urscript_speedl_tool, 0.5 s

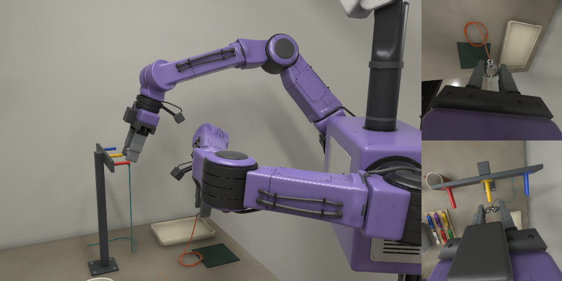R -205 266 1008, -36 93 -10, -42 -6 90, 34. L -19 428 1048, -9 96 25, -33 -27 91, 34. Base. Camera 566, 0 22 98, 100 -1 0

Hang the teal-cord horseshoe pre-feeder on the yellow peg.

speedl(in_tool([0.052, -0.001, 0.021, 0.00, 0.00, 0.00]), a=5) # right
rq_move(255) # right
speedl(in_tool([0.013, 0.009, -0.025, -0.10, -0.13, -0.28]), a=5) # left
rq_move(191) # left
set_base([0.000, 0.000, 0.000])
